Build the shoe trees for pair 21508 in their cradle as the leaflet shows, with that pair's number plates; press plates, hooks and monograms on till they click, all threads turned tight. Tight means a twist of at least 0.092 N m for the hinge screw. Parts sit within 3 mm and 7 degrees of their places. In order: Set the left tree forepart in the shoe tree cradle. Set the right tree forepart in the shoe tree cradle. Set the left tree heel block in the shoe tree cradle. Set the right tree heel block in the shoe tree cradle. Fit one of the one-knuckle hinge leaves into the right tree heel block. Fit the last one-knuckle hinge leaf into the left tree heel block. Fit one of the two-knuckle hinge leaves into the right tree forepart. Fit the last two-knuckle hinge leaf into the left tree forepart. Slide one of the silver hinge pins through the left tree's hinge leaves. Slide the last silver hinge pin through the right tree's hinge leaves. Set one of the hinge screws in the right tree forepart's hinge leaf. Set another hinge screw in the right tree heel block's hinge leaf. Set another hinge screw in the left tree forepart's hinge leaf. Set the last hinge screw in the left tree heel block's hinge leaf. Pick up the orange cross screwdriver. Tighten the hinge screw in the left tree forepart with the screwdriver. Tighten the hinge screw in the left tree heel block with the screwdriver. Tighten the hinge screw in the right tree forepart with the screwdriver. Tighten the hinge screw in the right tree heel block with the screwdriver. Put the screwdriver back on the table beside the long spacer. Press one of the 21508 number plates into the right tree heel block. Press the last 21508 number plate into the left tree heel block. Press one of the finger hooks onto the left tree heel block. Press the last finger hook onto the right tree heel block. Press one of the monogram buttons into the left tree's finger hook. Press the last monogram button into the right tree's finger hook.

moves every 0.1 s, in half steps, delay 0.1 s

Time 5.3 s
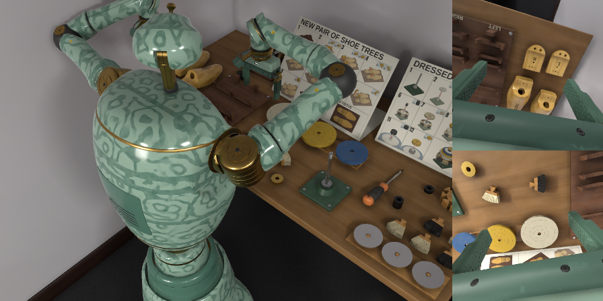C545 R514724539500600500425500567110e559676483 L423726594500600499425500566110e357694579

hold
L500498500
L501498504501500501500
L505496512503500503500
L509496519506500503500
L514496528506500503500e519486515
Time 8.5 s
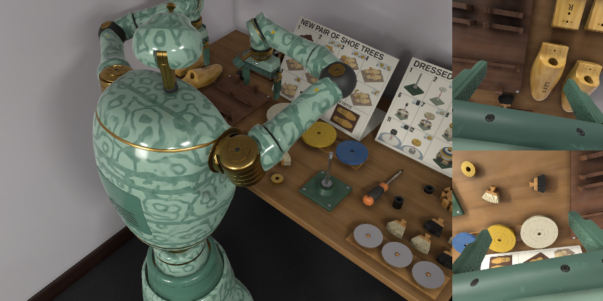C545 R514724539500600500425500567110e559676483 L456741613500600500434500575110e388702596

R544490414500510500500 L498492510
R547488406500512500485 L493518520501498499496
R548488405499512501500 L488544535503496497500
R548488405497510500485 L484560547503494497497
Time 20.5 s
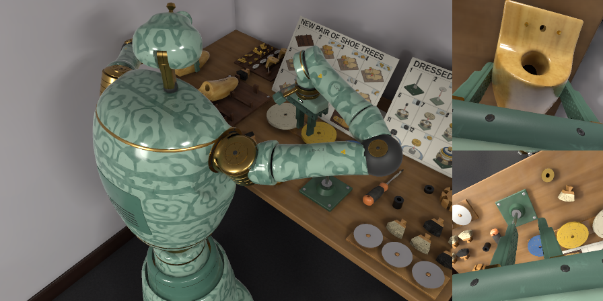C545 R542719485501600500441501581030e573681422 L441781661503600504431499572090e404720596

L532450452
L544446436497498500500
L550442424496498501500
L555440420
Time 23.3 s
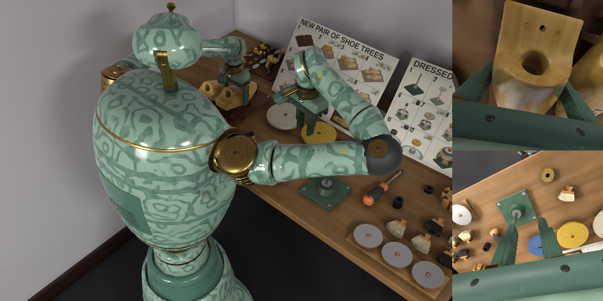C545 R542719485501600500441500581030e573681422 L491771588500600500428500570090e420719595

L497510497
L497510497
L499510499
L500508500
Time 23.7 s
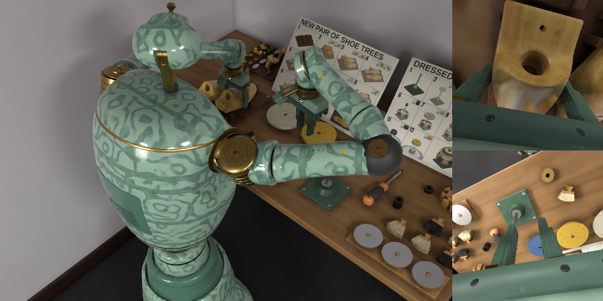C545 R542719485501600500441500581030e573681422 L491774587500600500428500570090e419720595

L500508500
L499508499
L499508499
L499510499
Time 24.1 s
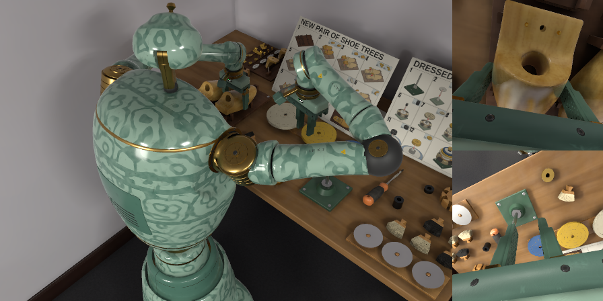C545 R542719485501600500441500581030e573681422 L491776587500600500428500570090e419722595

L500510500
L500506500
L499504499
hold
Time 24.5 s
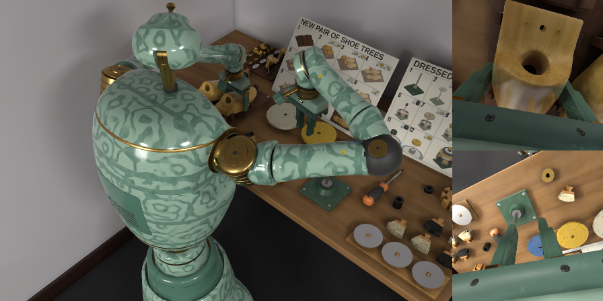C545 R542719485501600500441500581030e573680422 L491777587499600501428499570090e419723594

hold
L500498500500500500500
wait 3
L499498499500500500510
L499500499500500500509
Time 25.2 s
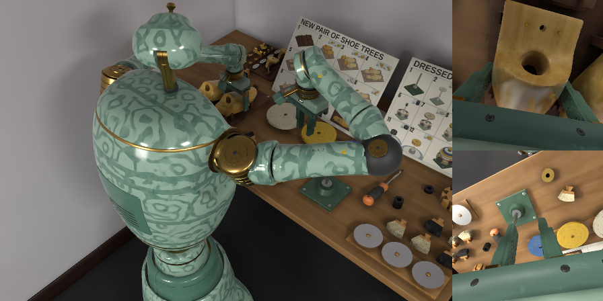C545 R542719485501600500441500581030e573681422 L491777588499600501428499570090e420722594

hold
hold
L500498500
L500478500
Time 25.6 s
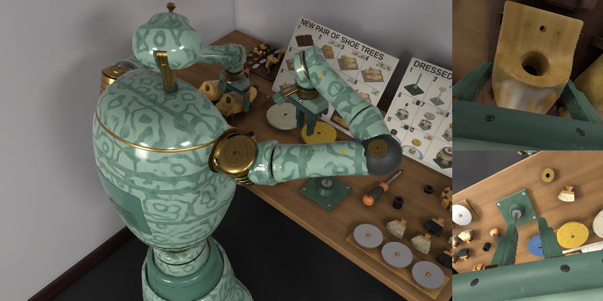C545 R542719485501600500441500581030e573681422 L491777587499600501428499570099e420722594

L499448499499500499500
L499424499
L499416499
L491428502
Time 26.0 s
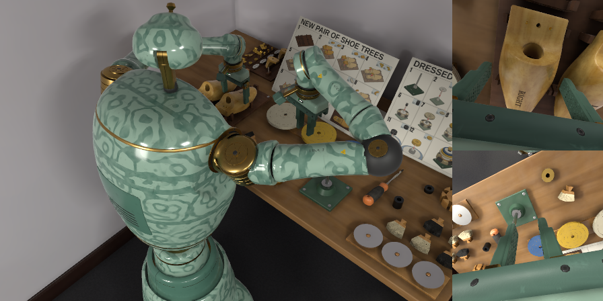C545 R542719485501600500441500581030e573681422 L491766587500600500428500569099e419717596

L480446508500500500496
L457468518501500499500
L434486528503500497496
L415498537
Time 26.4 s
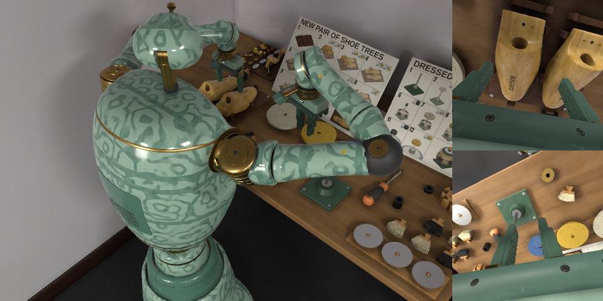C545 R542719485501600500441500581030e573681422 L484756590501600501428500570091e415709598

L405500541503500497497
L400498542506500497500e395504485
L400500542504500499496
L400504542503500497500
